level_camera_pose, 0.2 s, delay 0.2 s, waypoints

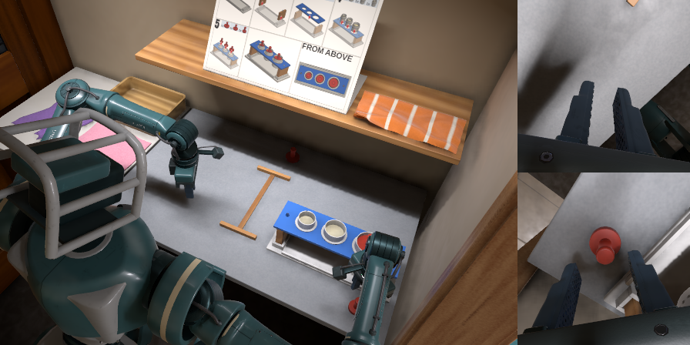R 279 931 455, 0 100 -1, -40 1 92, 46. L -170 876 737, 0 100 0, -2 0 -100, 20. Base. Camera 1012, 2 73 68, 100 -3 0
R570733364500600499460501592046 L458719434500600500498500400020 B500500500

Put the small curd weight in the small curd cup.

R570734364500600499460501592047 B500500499
